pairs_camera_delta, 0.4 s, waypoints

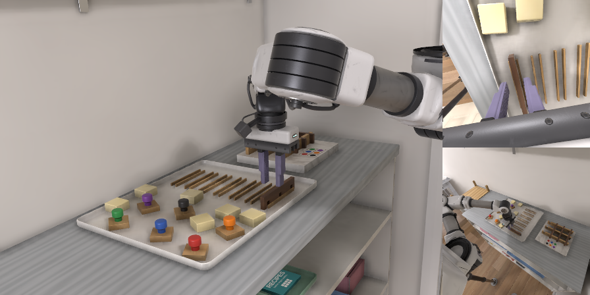R 114 70 1031, 6 95 30, -81 -13 57, 27. Base. Camera 435, -6 -95 -29

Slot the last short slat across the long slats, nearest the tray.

position x=+0 y=+31 z=+10 grip=-27 | base forward=+0 left=+0 turn_left=+0.0
